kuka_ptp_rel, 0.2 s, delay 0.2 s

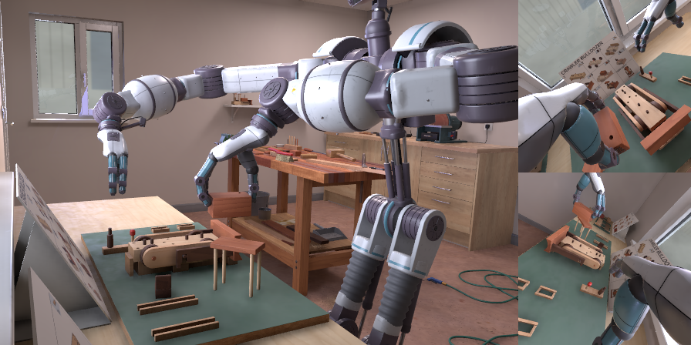R joints 97 49 -100 77 126 -56 -67, 758 -262 180, 0 2 -100, 18 98 2, 119, tips 22 -34 140, 30 149 141, 6 149 142. L joints 90 55 -91 129 44 -72 72, 580 124 217, -1 -1 -100, -98 17 1, 87, tips 21 -5 153, 34 -112 154, 9 -112 154. Torso joints 546. Base. Camera 1010 1079 437, -46 -87 -15, -89 46 3

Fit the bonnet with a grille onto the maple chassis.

R: PTP_REL {A1 0.14, A2 0.01, A3 0.02, A4 0.05, A5 -0.04, A6 -0.03, A7 0.07}
L: PTP_REL {A1 -1.31, A2 -6.09, A3 -0.38, A4 -3.44, A5 -2.19, A6 -3.47, A7 4.43}
L: GRIP(72.4)
L: SET_thumb({thumb_x 0.0, thumb_y -1.2, thumb_z -0.9})
